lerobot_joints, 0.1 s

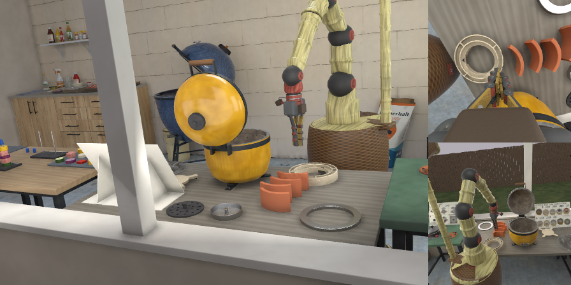R joints -6 -3 31 114 1 38 -89, 452 49 186, 0 1 -100, 100 7 0, 0. Torso joints 193. Base. Camera 1833 1170 671, -62 -74 -25, -75 66 -11
{"j1.pos": -6.2, "j2.pos": -2.7, "j3.pos": 30.9, "j4.pos": 113.7, "j5.pos": 0.7, "j6.pos": 37.6, "j7.pos": -88.6, "grip.pos": 0, "t1.pos": 193.1, "forward.pos": 0.0, "left.pos": 0.0, "turn_left.pos": 0.0}

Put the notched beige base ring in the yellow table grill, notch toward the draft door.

{"j1.pos": -6.5, "j2.pos": -1.6, "j3.pos": 31.9, "j4.pos": 113.6, "j5.pos": 0.6, "j6.pos": 35.8, "j7.pos": -86.7, "grip.pos": 30, "t1.pos": 193.1, "forward.pos": 0.0, "left.pos": 0.0, "turn_left.pos": 0.0}
